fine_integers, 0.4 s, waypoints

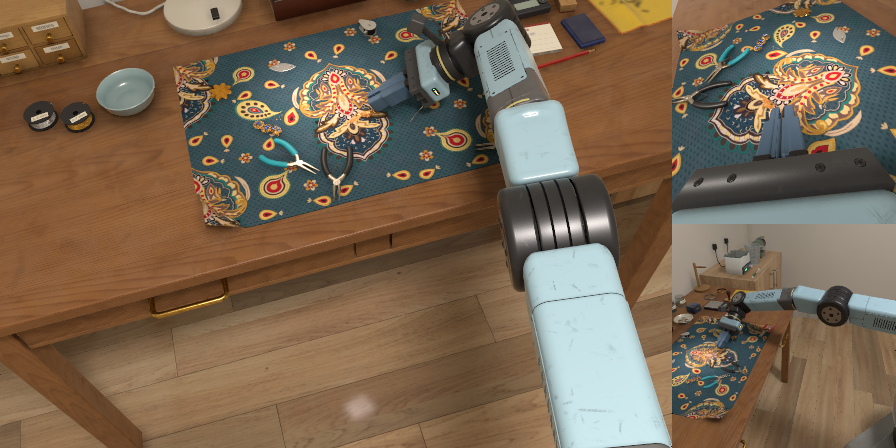R 796 -700 21, 71 45 -53, 54 -84 0, 5. Camera 383 13 873, 34 -45 -83, -86 -50 -8
79568,-69982,2105,-24341,-7057,-13452,470

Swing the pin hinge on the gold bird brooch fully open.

79378,-70085,1577,-24343,-7053,-13456,735
